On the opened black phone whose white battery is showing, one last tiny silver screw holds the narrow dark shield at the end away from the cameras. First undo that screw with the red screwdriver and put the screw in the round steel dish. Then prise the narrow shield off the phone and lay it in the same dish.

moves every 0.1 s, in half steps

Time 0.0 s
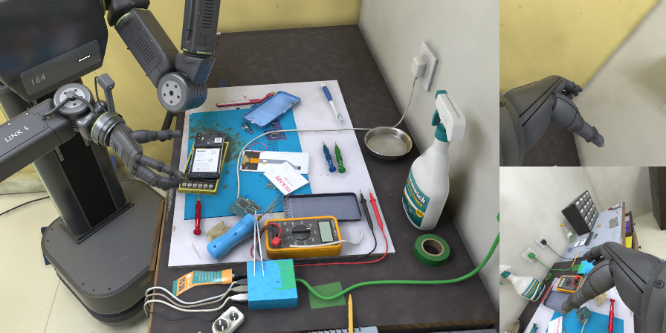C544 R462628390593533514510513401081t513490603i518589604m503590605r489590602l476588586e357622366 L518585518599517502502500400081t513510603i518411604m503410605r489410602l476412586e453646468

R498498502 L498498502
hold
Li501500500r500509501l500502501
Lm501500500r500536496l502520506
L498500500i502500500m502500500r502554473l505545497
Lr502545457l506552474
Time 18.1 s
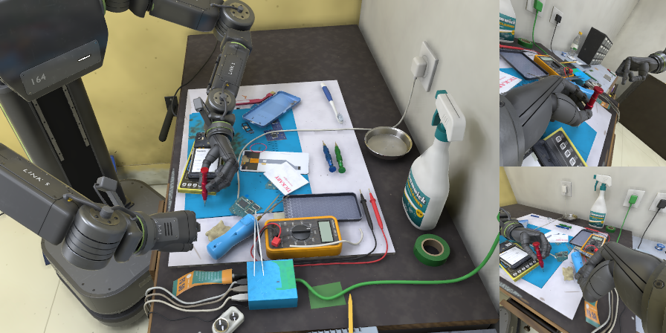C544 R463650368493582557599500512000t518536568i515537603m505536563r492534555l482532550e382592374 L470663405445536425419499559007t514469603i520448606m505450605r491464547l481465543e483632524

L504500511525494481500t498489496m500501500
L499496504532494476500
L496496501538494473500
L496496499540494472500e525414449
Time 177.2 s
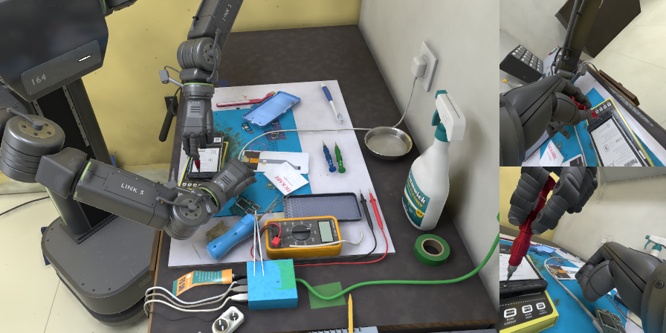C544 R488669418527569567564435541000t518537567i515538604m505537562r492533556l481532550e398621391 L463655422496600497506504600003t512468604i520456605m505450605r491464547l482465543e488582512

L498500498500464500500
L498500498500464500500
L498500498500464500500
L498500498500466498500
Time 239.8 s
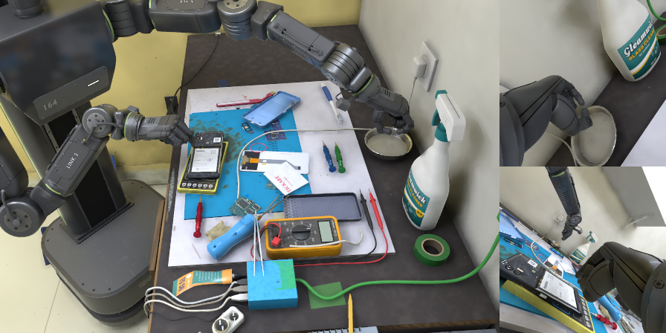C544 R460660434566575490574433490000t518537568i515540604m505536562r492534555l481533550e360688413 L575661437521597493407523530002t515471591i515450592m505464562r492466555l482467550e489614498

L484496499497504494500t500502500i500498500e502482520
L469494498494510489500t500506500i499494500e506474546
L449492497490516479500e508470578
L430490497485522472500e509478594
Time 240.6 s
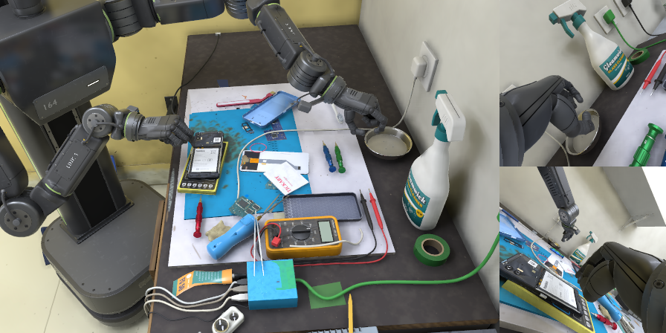C544 R460660434566575490574433490000t518537568i515540604m505536562r492534555l481533550e360688413 L561660435539590478420544540011t515477591i514444592m505463562r492466555l482467550e490611520

R504510499 L390488488483538473500
R506514499 L384490487483540475500
R508516499 L377492486486544480500
R510516498 L373494485489546484500e486520557
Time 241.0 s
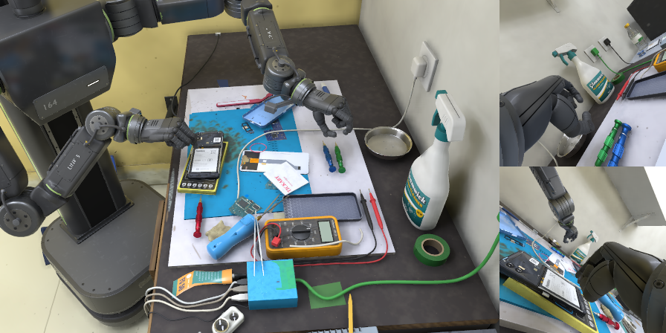C544 R461662434566575490574433490000t518537568i515540604m505536562r492534555l481533550e359688413 L542658432545580459439561551011t515477591i514444592m505463562r492466555l482467550e489616532

R510516498 L371496485494548489500e488510545
R510516498 L369498483499548494500
R510516498 L373502483508546501500
R508516499 L379506482517544505500
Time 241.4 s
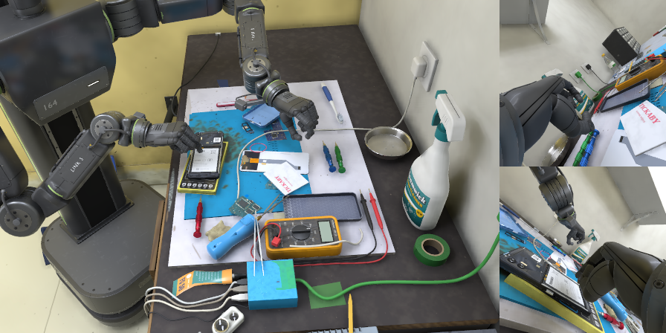C544 R463665434566575490574433490000t518537568i515540604m505536562r492534555l481533550e359689414 L521657429537577448457564564011t515477591i514444592m505463562r492466555l482467550e487617539

R508514499 L387510482526540507500
R506510499 L395512481530538511500
R504506499 L399512482532536510500
R502504500 L405514483535534512500
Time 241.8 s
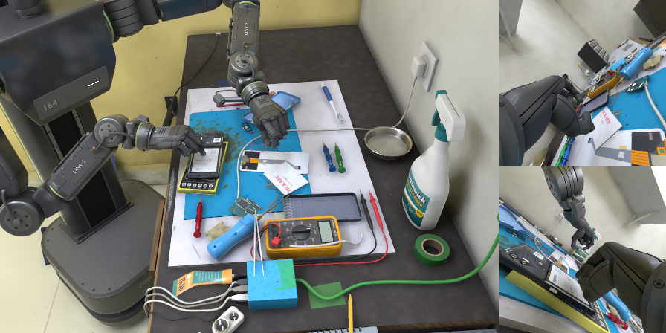C544 R465667434566575490574433490000t518537568i515540604m505536562r492534555l481533550e359689414 L504660427522586453469552580011t515477591i514444592m505463562r492466555l482467550e487611537

L410514484536532510500e503432451
L414514483538532509500e501432441
L418516485540530509500e498430431
L422516484542528508500e491424420
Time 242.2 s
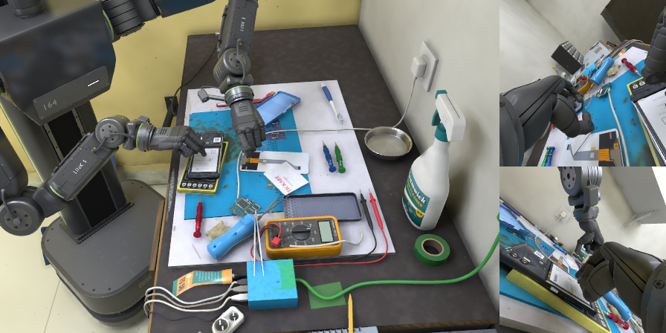C544 R465668434566575490574433490000t518537568i515540604m505536562r492534555l481533550e359689414 L490663425511594469482533593011t515477591i514444592m505463562r492466555l482467550e487601529

L428518485544524508500e486420413
L432516484544522508500e481426408
L434518486544522508500e481442408
L434518486542522507500e484464415
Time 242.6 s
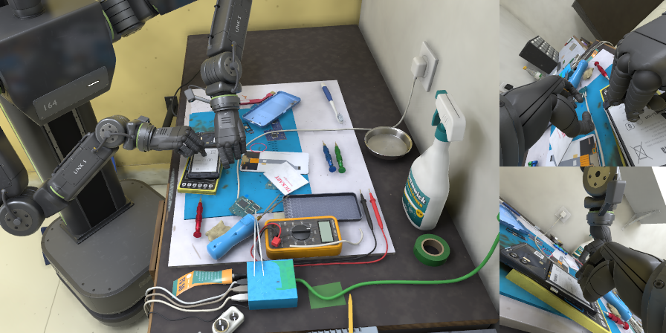C544 R465667434566575490574433490000t518537568i515540604m505536562r492534555l481533550e359689414 L479666423504600491494509599011t515477591i514444592m505463562r492466555l482467550e485590516

L441516488538520505500e492490432
L450512491531516504500e501512449
L462508493523512504500e506524468
L473506497515508503500e506522479
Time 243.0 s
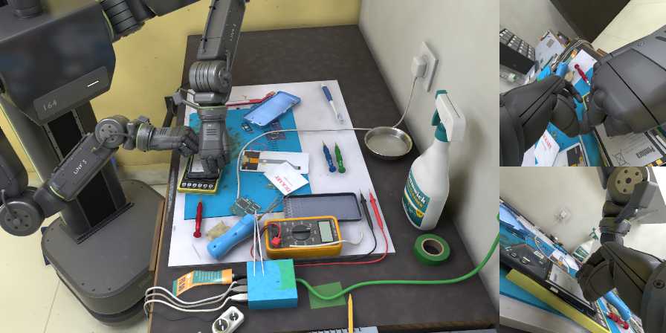C544 R465667434566575490574433490000t518537568i515540604m505536562r492534555l481533550e359689414 L471668422502600509503491600011t515477591i514444592m505463562r492466555l482467550e484589506

L486504499509504502500e504516489
hold
hold
hold
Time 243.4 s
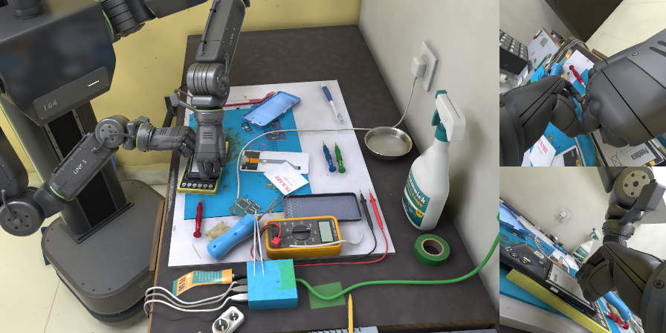C544 R465667434566575490574433490000t518537568i515540604m505536562r492534555l481533550e359689414 L469669422501599513505487599011t515477591i514444592m505463562r492466555l482467550e485591505

hold
hold
hold
L500500500
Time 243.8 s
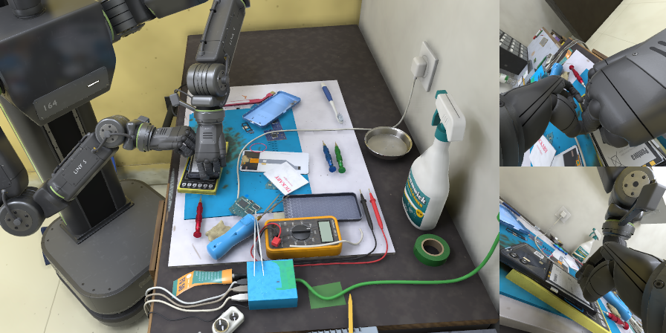C544 R465667434566575490574433490000t518537568i515540604m505536562r492534555l481533550e359689414 L469669422501599513505487599011t515477591i514444592m505463562r492466555l482467550e485591505

hold
hold
hold
hold
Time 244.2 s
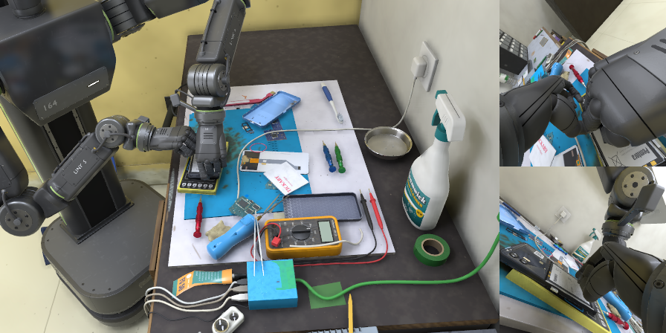C544 R465667434566575490574433490000t518537568i515540604m505536562r492534555l481533550e359689414 L469669421500599513505487599011t515477591i514444592m505463562r492466555l482467550e485591505

hold
hold
hold
hold
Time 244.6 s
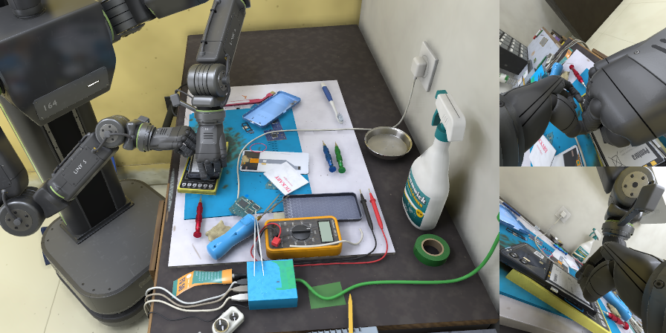C544 R465667434566575490574433490000t518537568i515540604m505536562r492534555l481533550e359689414 L469669421500599513505487599011t515477591i514444592m505463562r492466555l482467550e485591505

hold
hold
hold
hold
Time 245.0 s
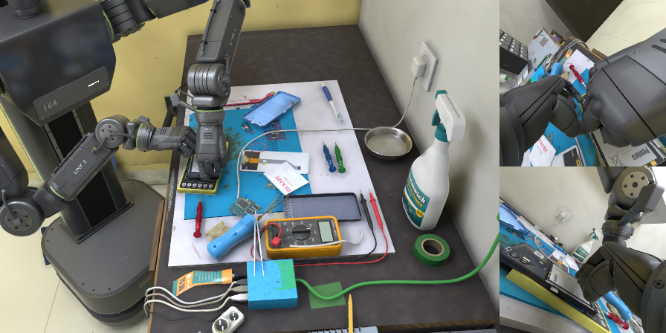C544 R465667434566575490574433490000t518537568i515540604m505536562r492534555l481533550e359689414 L469669421500599513505487599011t515477591i514444592m505463562r492466555l482467550e485591505

hold
hold
hold
hold
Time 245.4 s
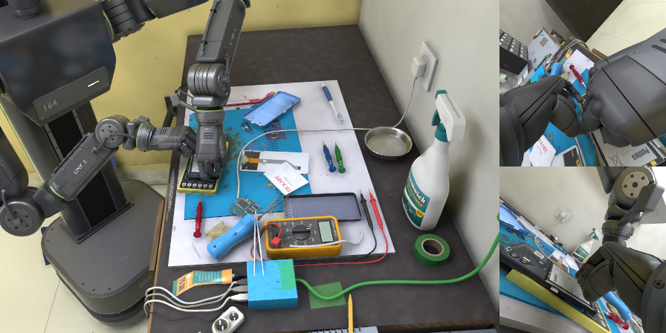C544 R465667434566575490574433490000t518537568i515540604m505536562r492534555l481533550e359689414 L469669421500599513505487599011t515477591i514444592m505463562r492466555l482467550e485591505

hold
hold
R496506501500498500500 L498504500500498500500
R496514501500496500500 L498510500500496500500e506516499
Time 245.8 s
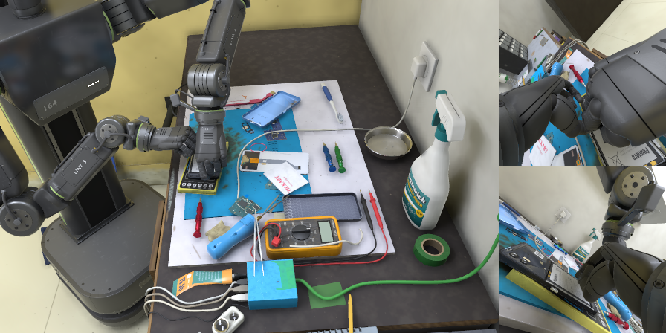C544 R465668434566575490574433490000t518537568i515540604m505536562r492534555l481533550e359689414 L469669421500599513505487599011t515477591i514444592m505463562r492466555l482467550e485591505

R496520501 L498516500e508522499
R498522500 L498518500e511528502
R498520500 L498518502e511530504
R498520500 L498516502e508526501
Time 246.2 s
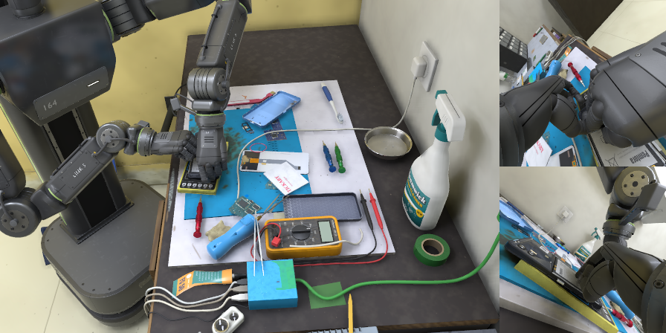C544 R465671434566575491574433491000t518537568i515540604m505536562r492534555l481533550e357689414 L469672421500599513504487599011t515477591i514444592m505463562r492466555l482467550e486595505

R498518500 L498516500e508528501
R498520500i499503501 L498516500e509528502
R500524500i499502501 L500514500e506522499
R502526498i500496499 L500510500
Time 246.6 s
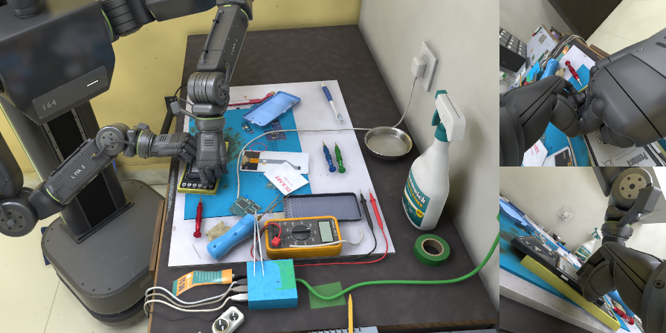C544 R464672434567574491573433491000t518537568i514545606m505536562r492534555l481533550e355690414 L469674422500599513504487599011t515477591i514444592m505463562r492466555l482467550e487599506

R504524497500500502500i501494498
Ri501492498
Ri502490497
Ri502489497 Lt500498501i500503500
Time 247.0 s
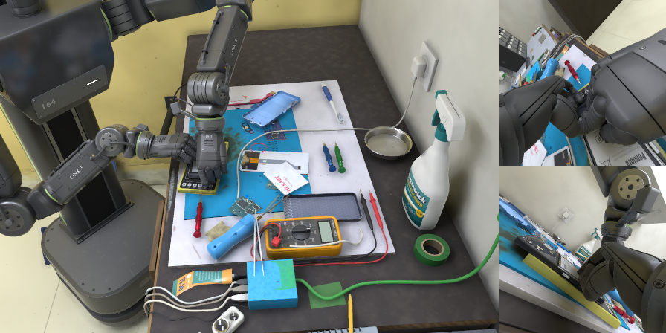C544 R464673434567573492573432491000t518538567i513547607m505536562r492534555l481533550e354690414 L469675422500599513503487599011t514477590i514444592m505463562r492466555l482467550e488599505

Rt500498501i502488496 Lt500496501i500505500
Li501505500
Li501505500
Ri502488496 Li500501500
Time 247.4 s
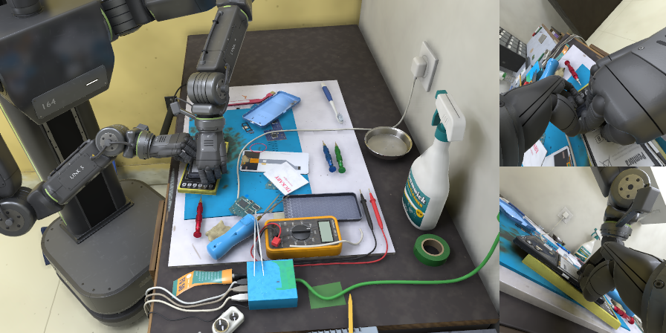C544 R464672434568573492573432491000t518538567i514545606m505536562r492534555l481533550e355690414 L469674422500599513503487599007t514475590i515448592m505463562r492466555l482467550e488599505

Ri502487496 Lt501497500
Rt499498501i502486495 L502506500i500499499
Ri503485495 Lt501500500i501503499
Ri503486495 Lt501497499i501507497m500500499r500500499l500500499
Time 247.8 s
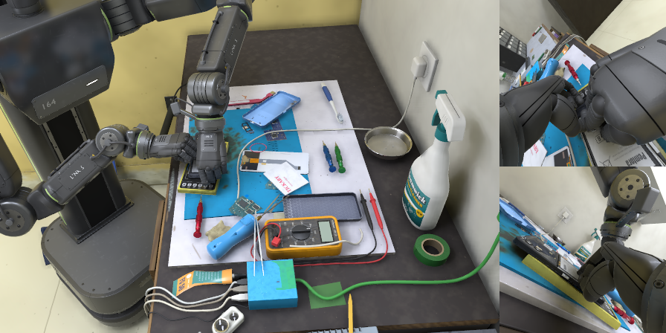C544 R464672434568573492573432491000t518537567i514545606m505536562r492534555l481533550e355690414 L469675422500599513503487599005t514473590i515448592m505463562r492466555l482467550e488599505

Ri502485495 Lt501493497i502511495m500500497r500500497l501500498
Ri499484494 Lt501491497
Lt501491497i502510495m500500497l501500498
Ri503483494 Lm500500497r500500498l500500498
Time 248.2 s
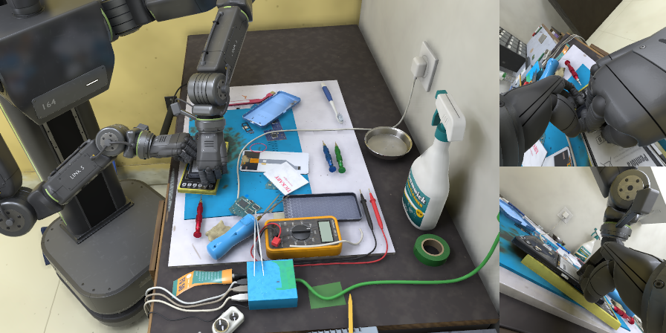C544 R464672434567573492573432491000t517537567i514545606m505536562r492534555l481533550e355690414 L469675421500599513503487599005t515474589i516450592m505463559r492466552l483467548e488599505

Rt501499501i503483493 Lr500500498l500500498
Ri504482493 Lm500500497r500500498l500500498
Ri503481492
Ri504481492 Lm500500498r500500498l500499498
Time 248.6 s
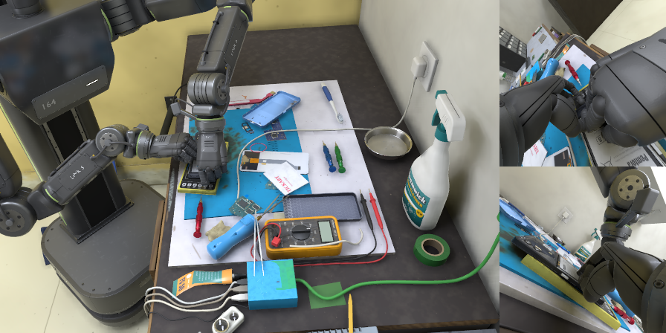C544 R464672434568573492573432491000t517537567i514545606m505536562r492534555l481533550e355690414 L469675421500599513503487599005t515474590i516450592m505463556r492467551l482467546e488599505

Ri504480492
Ri504479491 Lm500499498r500499498
hold
Ri505478490
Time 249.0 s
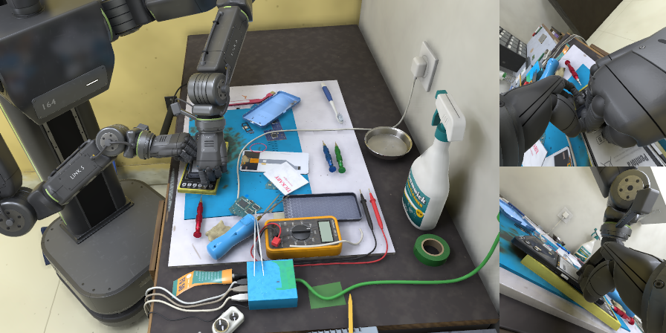C544 R464672434568573492573432491000t518537568i514544606m505536562r492534555l481533550e355690414 L469675421500599513503487599005t515474590i516450592m505463553r492466548l482466544e488599505

Lr499499499l500499499
hold
Ri505477489
hold
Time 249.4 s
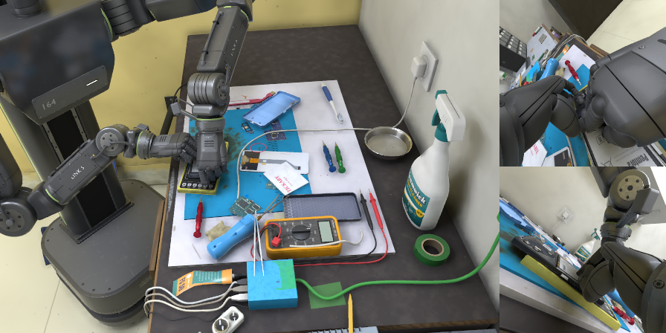C544 R464672434568573492573432491000t518537568i514543605m505536562r492534555l481533550e355690414 L469675421500599513503487599005t515474590i516450592m505462553r491465548l482465543e488599505

hold
Ri505476488
hold
hold
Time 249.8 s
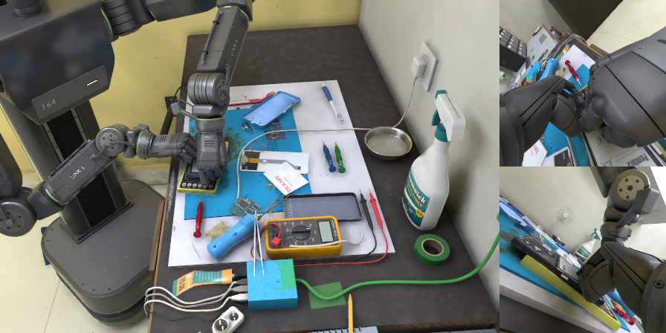C544 R464672434568573492573432491000t518537568i514543605m505536562r492534555l481533550e355690414 L469675421500599513503487599005t515474590i516450592m505462553r491465547l482465543e488599505

Rt500500501i506476488 L500504502494500501500t501489495i502513493r500499500
L500504502488500500500t502482491i503518488
Ri506475487 L502504502484500501500t503480489i505520486
Rt500501500 L502502502484500501500t503479488i505521485
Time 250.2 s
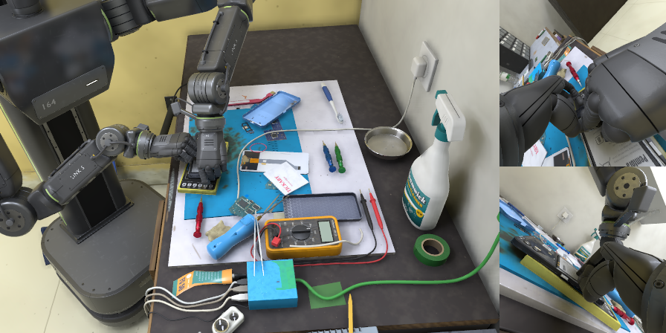C544 R464672434568573492573432491000t518537568i514543605m505536562r492534555l481533550e355690414 L469675421500600508503492600005t514473589i515450592m505462553r491464548l482465543e488600507

L502500502488500500500i505521484
Ri506475486 L502498500
Rt500500499i506474486 L502494500
Ri506474485 L502492500498500500500
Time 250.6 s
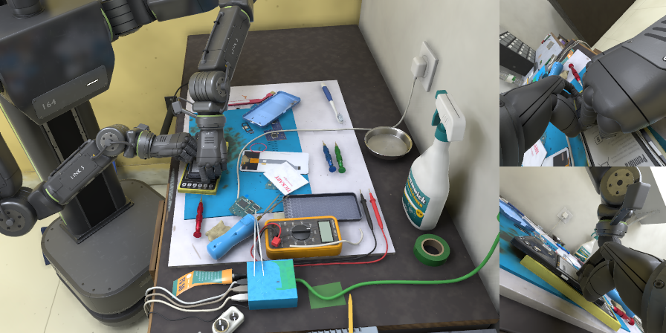C544 R464672434568573492572432491000t518538568i514543605m505536562r492534555l481533550e355690414 L469674422500600503503497600004t515473590i515450593m505462553r491464548l482465543e488601510

Ri507473485 L502490500
Li505522482r500499499
Ri507472484 L500488498
L500488498
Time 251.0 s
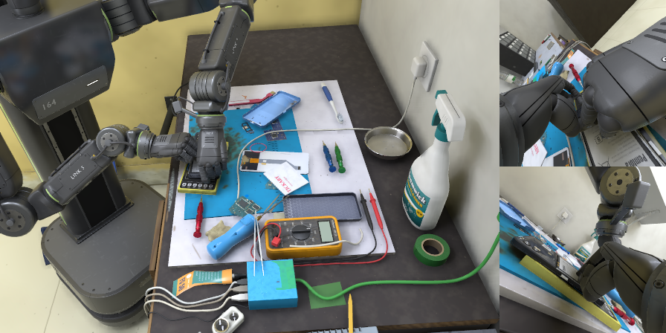C544 R464672434568573492572432491000t518537567i514543605m505536562r492534555l481533550e355690414 L469674422500600503503497600004t515472590i515450594m505462553r491464547l482465543e488601510

L500486498
hold
Ri507472483 L500484500t503477486i506524479
L500484500
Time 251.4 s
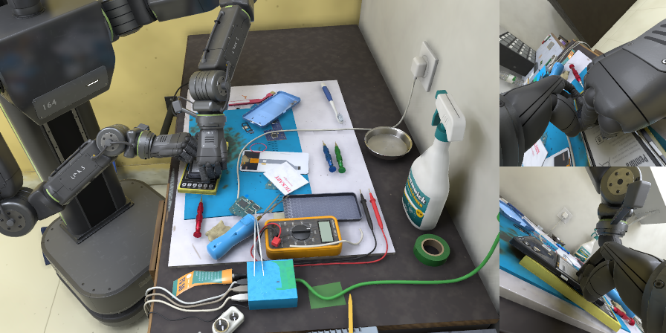C544 R464672434568573492572432491000t518537567i514542605m505536562r492534555l481533550e355690414 L469674421500600503503497600004t515472591i515450594m505462553r492463547l482465543e488601510

hold
L500484498t503476483i506525479
L500484498
L500490502t503482487i504517487
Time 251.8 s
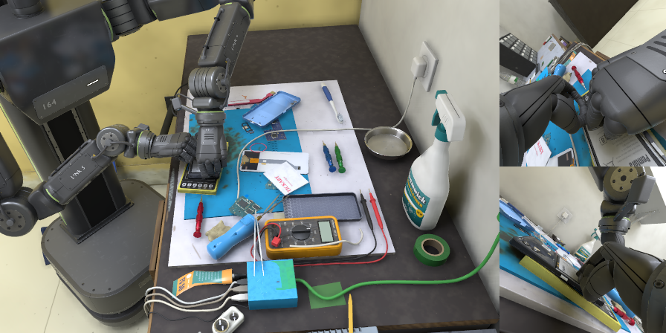C544 R464672434568573492572432491000t518537567i514542605m505536562r492534555l481533550e355690414 L469671421500600502503498600000t515466589i516458590m506462553r492463547l482465543e488600511

L500498500
hold
L500498500t503481486i504518485
L500496500t503480485
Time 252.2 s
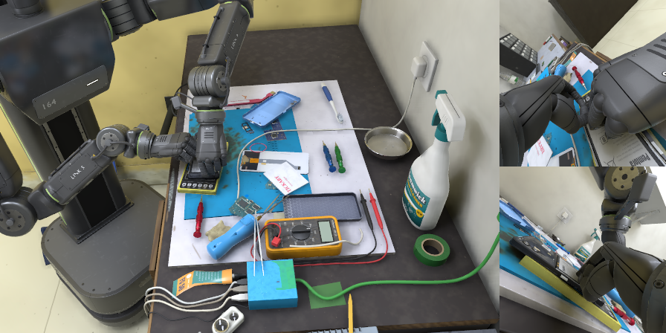C544 R464672434568573492572432491000t518537567i514542605m505536562r492534555l481533550e355690414 L469671421500600502503498600000t515466590i516458591m506462553r492463547l482465543e488600511

hold
hold
Lt502485489i503514489m500499498r500499498l500499498
R500500500500500500500 Lt501489493i502510493
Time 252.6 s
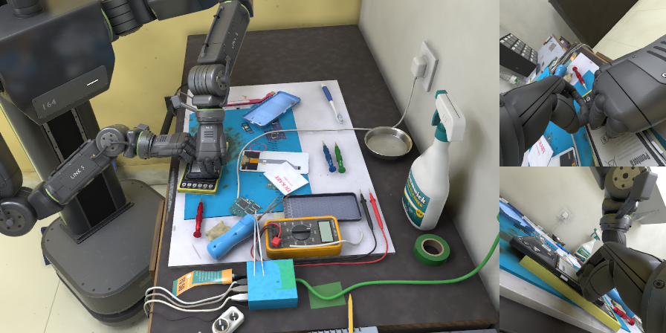C544 R464672434568573492572432491000t518537567i514542605m505536562r492534555l481533550e355690414 L469670421500600502503498600000t515466590i516458591m506462552r492463546l482465542e488600511

Lt500495496i501505496
Lt499500499i500500499m500499498l500499499
Ri506477484 Lt499501499m500501501r500501501l500500501
Ri506479485 Lt500500499m500501503r500501503l501501503
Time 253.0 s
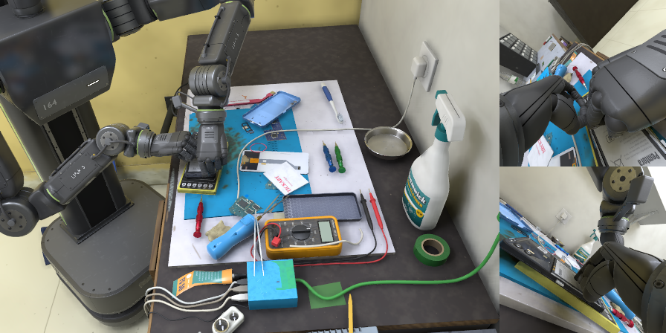C544 R465671434569572492572431491000t518537567i516533602m505536562r492534555l481533550e355690414 L470671421500600503503497600000t514467590i516457590m506461550r492463545l481464541e488599511

Ri506480485 Lm500502505r500502504l501502504
Ri505482487 Lm500500502
R498506500 L498498500502500500500t500501500i500498500m500500502r500501502
R498498500i505483488 L496496501506500499500t499506501i499492502m500500502r500502502l501501502
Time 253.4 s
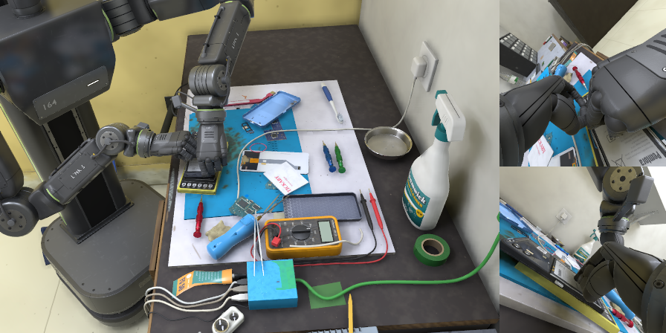C544 R464671434568573492572431491000t518537567i516531601m505536562r492534555l481533550e355690414 L469670421500600503503497600000t515468589i516456590m506463555r492465550l482466545e488599511

R497492505i504484489 L494492501510502500500t500511501i499486501m500501506r500501506l501502503
R496488513500500502500i504487491 L492490501514502499500t500511502i499487501m500500505l500501505
R495488525t500501500 L490488502514502499500t500507500i499492500m500500505r500499503
R493488540500502502500i502493495 L490490502512502500500t500502500m500500503r500500501
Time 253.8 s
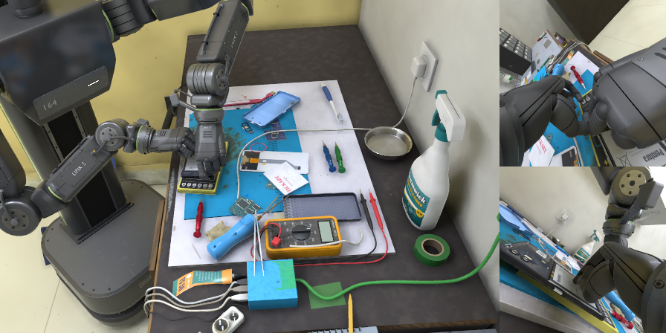C544 R464669436568573492573432491000t518536568i517526597m505536562r492534555l481533550e357690415 L469669422500600510504490599013t514479591i515443592m506463561r492466555l482467550e488598509

R491492548i499504503 L492492501510502498500i499500500r500500501
R491494552501502504500i498508505
R491498548i498507504 L498498500502500500500
R493498540i499504502 Lt500499500i500501500
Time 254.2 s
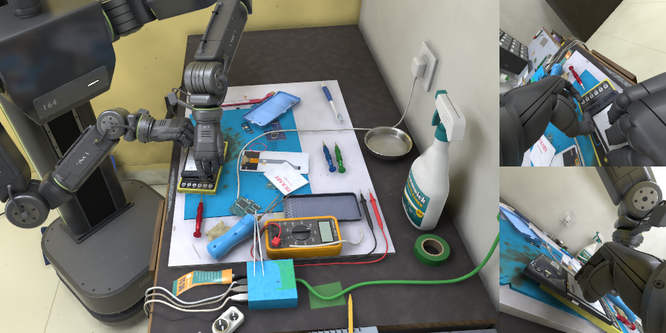C544 R463668444566575491574433490000t518536568i515535603m505536562r492534555l481533550e359691422 L468668422501599513505487599013t514478590i514443592m506463562r492466556l482467550e487596507

R495498527i500502501
Ri500502501
Ri500502501
hold
Ri499502501
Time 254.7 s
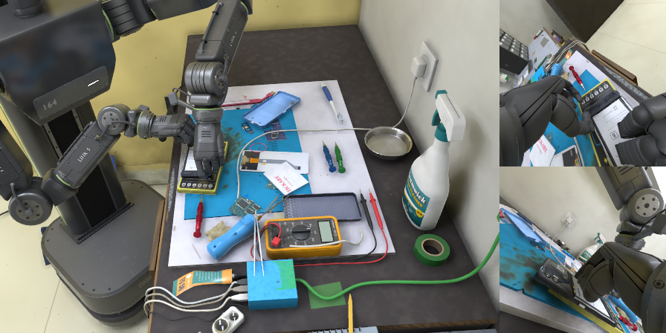C544 R463668446566575491574434490000t518537568i515539604m505536562r492534555l481533550e359691424 L468668422500599513505487599011t514477590i514444592m506463562r492466556l482467550e487597508

hold
R497500496
R496500487 L496500501
R491500471498502500500 L492502501502500500500
R487500452 L488504502
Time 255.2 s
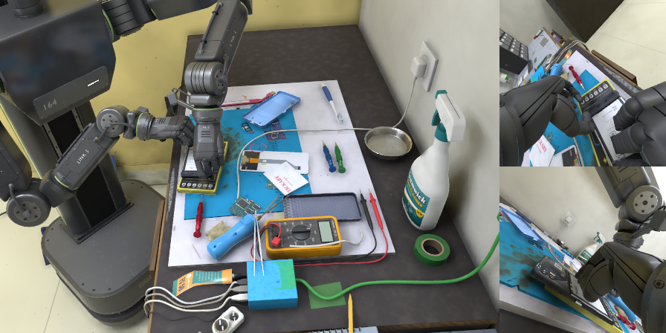C544 R462668444566575491574434490000t518537568i515539604m505536562r492534555l481533550e358691423 L468669422500599513505487599011t514477590i514444592m506463562r492466556l482467550e487597507

R485504442 L486506503504502499500
R486510448500502500500 L484506503
R490514459 L486506503
R494518477e482498481 L486506503502500500500
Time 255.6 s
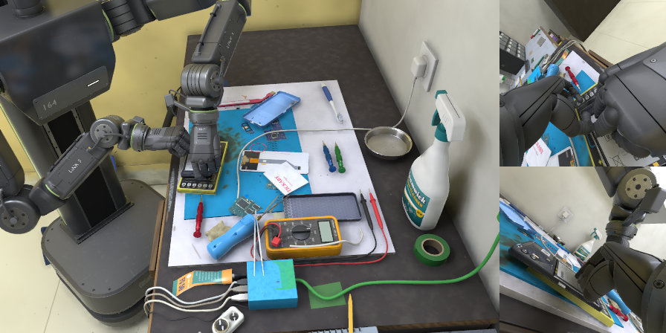C544 R461670436566575490574434489000t518537568i515539604m505536562r492534555l481533550e355691418 L466670423501599515505485599011t514477590i514444592m506463562r492466556l482467550e487597506

R496518491e488498488 L490504502502500500500
R498520498 L492504501
R498518500 L494502501
R500522500
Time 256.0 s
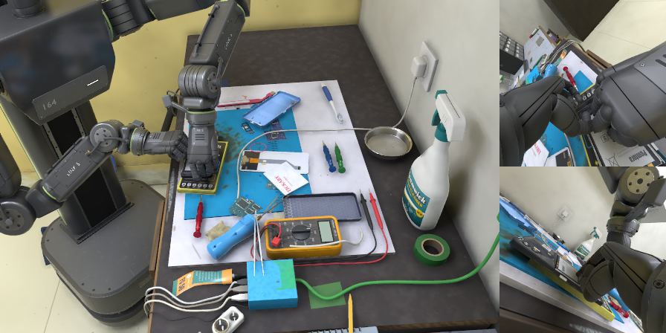C544 R460672435566574490574433489000t518537568i514542605m505536562r492534555l481533550e353690416 L465670423501599515505485599011t514477590i514444592m506463562r492466556l482467550e487597506

R500524500
R502524498 L500500500
R504526497
hold
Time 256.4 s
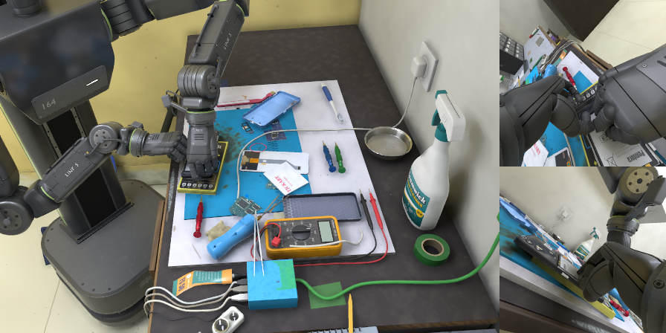C544 R459672435567574490573432489000t518537567i513546606m505536562r492534555l481533550e352691417 L464670423501599515505485599011t514477590i514444592m506463562r492466556l482467550e487597506

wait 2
Ri501493498
Ri502490497
Ri501491498 L504502499
Rt500499501i502490497
hold
Ri503486495
Ri502485495
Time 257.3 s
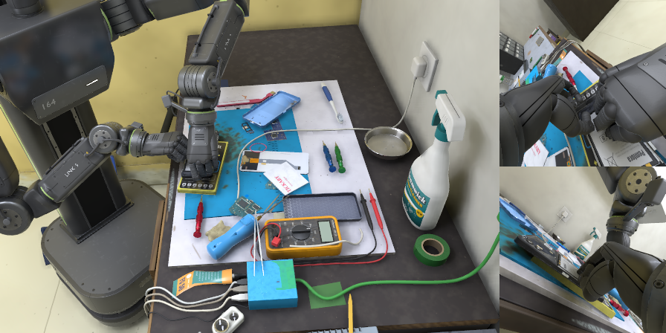C544 R459673435567574490573432489000t518538567i515547607m505536562r492534555l481533550e351691417 L465670423501599515505485599011t514477590i514444592m506463562r492466556l482467550e487597506

Ri502484494
Rt499499501
Ri503483494 L504502497
L506508497
Rt500499501i503482493 L508514497
